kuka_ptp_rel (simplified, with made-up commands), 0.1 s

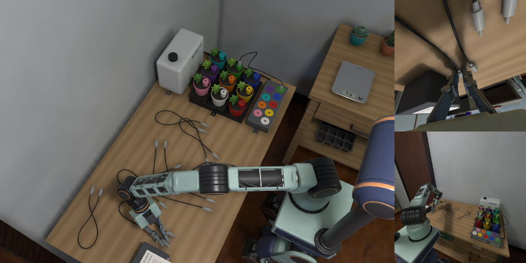R joints -34 74 -17 57 42 82 29, 459 344 24, -54 22 -81, -37 -93 0, 12. Torso joints 400. Base. Camera 179 608 1511, 22 -44 -87, -89 -46 0

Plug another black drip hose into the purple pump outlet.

PTP_REL {A1 -1.08, A2 -3.20, A3 -0.78, A4 3.59, A5 -1.23, A6 -1.46, A7 -1.04}
GRIP(0.0)
